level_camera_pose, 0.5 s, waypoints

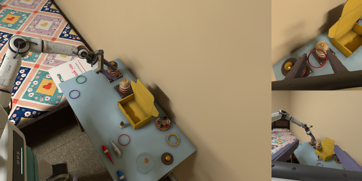R -91 745 132, 4 7 100, 100 0 -4, 128. L -71 965 815, 68 73 6, 8 0 -100, 70. Base. Camera 1871, 6 81 58, 100 -7 0
R477686283504507600600500496128 L482741454568573506508500400070 B500500500

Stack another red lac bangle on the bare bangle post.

L500742448568573507509501400068
